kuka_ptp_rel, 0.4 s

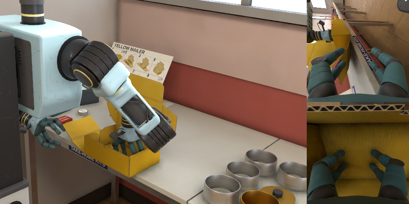R joints 35 22 -66 94 40 -90 -28, 391 -55 797, 0 0 -100, 1 100 0, 58, tips 18 -37 131, 19 37 131, -19 37 131, -19 -37 131. L joints -29 53 -12 88 138 -58 -125, 300 253 801, 30 -89 -36, -11 34 -93, 60, tips 19 38 131, 19 -38 131, -19 -37 131, -19 38 131. Torso joints 760. Base. Camera -592 -978 1520, 72 60 -35, 65 -76 6

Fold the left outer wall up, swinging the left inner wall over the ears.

R: PTP_REL {A1 -0.03, A2 0.10, A3 0.04, A4 0.08, A5 0.02, A6 0.03, A7 -0.03}
R: GRIP(54.7)
L: PTP_REL {A1 11.16, A2 9.19, A3 -6.07, A4 10.02, A5 -11.29, A6 -1.60, A7 15.14}
L: GRIP(60.3)
